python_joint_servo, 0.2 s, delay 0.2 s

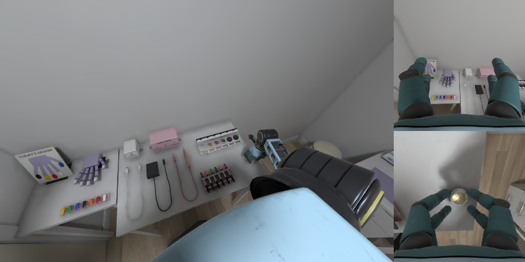R joints -23 24 34 94 31 -85 76, 261 -527 833, 2 -3 -100, -24 -97 3, 31, tips 18 -24 132, 19 23 131, -19 23 131, -19 -24 131. L joints 8 40 40 142 71 -88 104, 437 316 1331, 88 -31 -37, -28 -95 14, 112, tips 19 66 131, 19 -66 131, -19 -66 131, -19 66 131. Torso joints 839. Base. Head -33 50. Camera 117 -43 1535, 54 -35 -77, -54 -84 0
right.servo_j([-0.407, 0.425, 0.585, 1.647, 0.546, -1.479, 1.321])
right.gripper.move(0.031)
right.move_thumb(0.018, -0.024, 0.132)
right.move_index(0.019, 0.023, 0.131)
right.move_middle(-0.019, 0.023, 0.131)
right.move_ring(-0.019, -0.024, 0.131)
left.servo_j([0.138, 0.707, 0.698, 2.483, 1.245, -1.534, 1.813])
left.gripper.move(0.112)
left.move_thumb(0.019, 0.066, 0.131)
left.move_index(0.019, -0.066, 0.131)
left.move_middle(-0.019, -0.066, 0.131)
left.move_ring(-0.019, 0.066, 0.131)
torso.move(0.839)
base.move(0.000, 0.000, 0.000)
head.move(-0.568, 0.870)

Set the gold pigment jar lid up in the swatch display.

right.servo_j([-0.370, 0.445, 0.564, 1.560, 0.566, -1.470, 1.299])
right.gripper.move(0.030)
right.move_thumb(0.018, -0.021, 0.132)
right.move_index(0.019, 0.021, 0.131)
right.move_middle(-0.019, 0.021, 0.131)
right.move_ring(-0.019, -0.022, 0.131)
left.servo_j([0.138, 0.708, 0.697, 2.484, 1.244, -1.534, 1.814])
